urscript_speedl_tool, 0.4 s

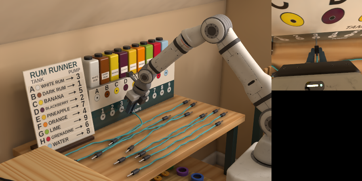R -31 733 1758, -36 88 32, 66 0 75, 14. Base. Camera 799, 0 34 94, 100 1 0

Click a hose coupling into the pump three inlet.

speedl(in_tool([0.046, 0.000, 0.026, 0.00, 0.00, 0.00]), a=5)
rq_move(254)
set_base([0.000, 0.000, 0.000])
